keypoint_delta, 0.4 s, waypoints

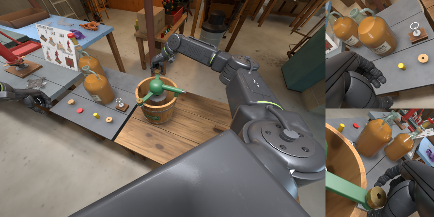R -33 423 552, -2 100 1, -97 -2 23, 21, tips 8 16 105, 18 61 106, 5 37 58, -9 35 52, -18 34 47. L -491 378 253, 3 97 -23, 1 -23 -97, 23, tips 13 -21 105, 18 -56 106, 4 -57 106, -11 -57 103, -23 -59 92. Base. Camera 691, 0 83 56, 100 0 0

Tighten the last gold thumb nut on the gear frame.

R500500500479500505520501496t495516499i504484497m500500499r500500500l500500500 L500500500500500501500500501t500500500m499500500r500499500l500500500 B500500500
